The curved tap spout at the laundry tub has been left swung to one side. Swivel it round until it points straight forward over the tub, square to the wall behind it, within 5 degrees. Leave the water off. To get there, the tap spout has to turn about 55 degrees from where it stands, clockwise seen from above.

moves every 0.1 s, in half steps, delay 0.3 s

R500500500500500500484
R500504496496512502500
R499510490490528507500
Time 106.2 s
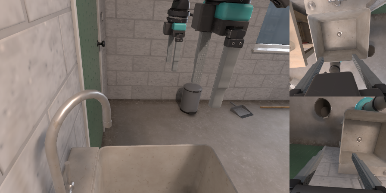C529 R531557412501600500509499400080e595478421 L532537328500600500491500600080e561493268

R497516484483546513500
R497520480477560519500
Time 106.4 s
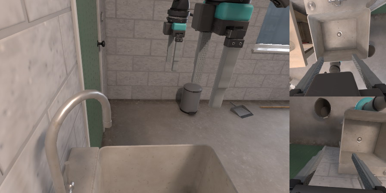C529 R531557412500600499508499400076e595478421 L532537328500600500491500600080e561493268

R493522476471568520500e549524529
R488524471467572524500e549520523
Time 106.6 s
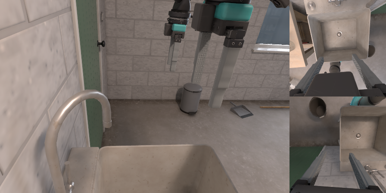C529 R530559410495600493489492401064e598480423 L532537328500600500491500600080e561493268

R482524469463574526500e547516519
R478522469459572526500e539510512
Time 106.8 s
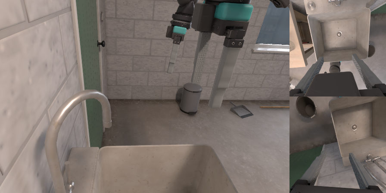C529 R530561407484598485466480408064e603483427 L532537328500600500491500600080e561493268

R474520467455568526500e526502505
R470520466451564525500e512500503
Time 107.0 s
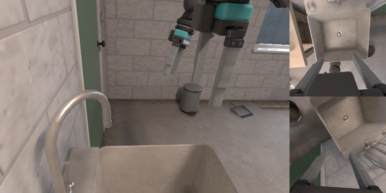C529 R529564405473594480449469420064e606484428 L532538328500600500491500600080e561493268

R466518466445562525500
R462518464439558525500
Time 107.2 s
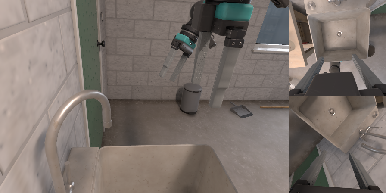C529 R526566401459587474434452442064e610485429 L532537328500600500491500600080e561493268

R458516462435552523500
R456516462431548520500
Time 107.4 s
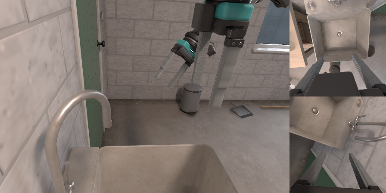C529 R522569397441574469428434478064e611485429 L532537328500600500491500600080e561492268

R452516459427542516500
R448516461423538512500
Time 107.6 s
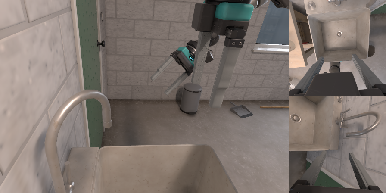C529 R518571392429561466433427510064e609490431 L532537328500600500491500600080e561493268

R444516459422534506500
R438518457420532502500
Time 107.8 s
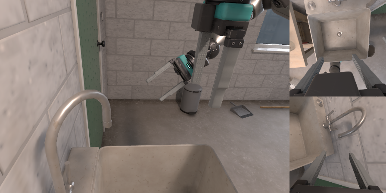C529 R513572388420547463441430540064e609503434 L532537328500600500491500600080e561493268

R428520454422528498500
R418522454428524494500
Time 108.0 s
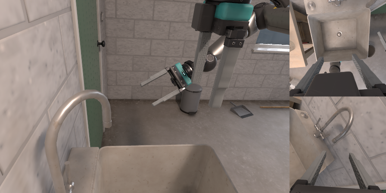C529 R507574384414534462449446567064e611522434 L532537328500600500491500600080e561493268

R416522455442518493500
R422520460462512494500
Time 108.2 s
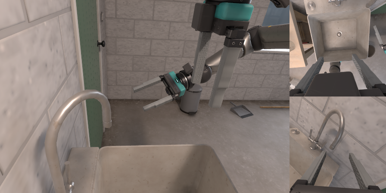C529 R499577379410524464458469585064e609539430 L532537328500600500491500600080e561493268

R432516468480506495500
R441512477
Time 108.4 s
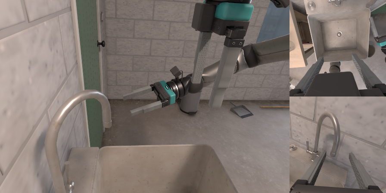C529 R490579374408519466464491593064e604550422 L532537328500600500491500600080e561492268

R453510483500498500500
R465508488
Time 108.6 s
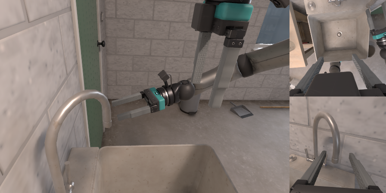C529 R484581370407517466466499594064e601553419 L532537328500600500491500600080e561492268

R480504493
R492500498
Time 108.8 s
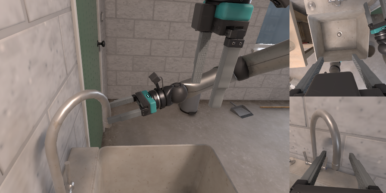C529 R477582367408517466465501594064e593556413 L532537328500600500491500600080e561492268

hold
hold
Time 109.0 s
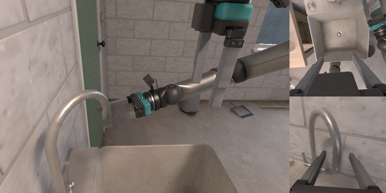C529 R474583366408517465465500594064e590557411 L532537328500600500491500600080e561492268

R500500500500500500497
hold
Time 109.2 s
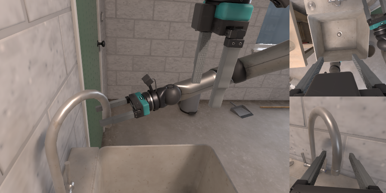C529 R474583366408517466465500594064e590556411 L532537328500600500491500600080e561493268

R500500500500500500497
hold
R500500500500500500497
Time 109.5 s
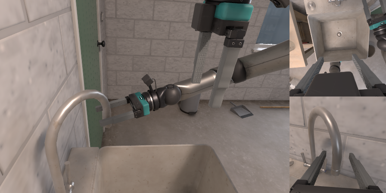C529 R474583366408517466465500594061e590556411 L532537328500600500491500600080e561493268

hold
R500500500500500500497
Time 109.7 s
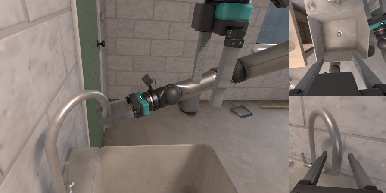C529 R474583366408517466465500594058e590556411 L532537328500600500491500600080e561493268

hold
R500500500500500500497
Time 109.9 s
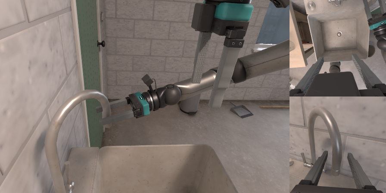C529 R474583366408517466465500594055e590556411 L532537328500600500491500600080e561493268

hold
R500500500500500500497
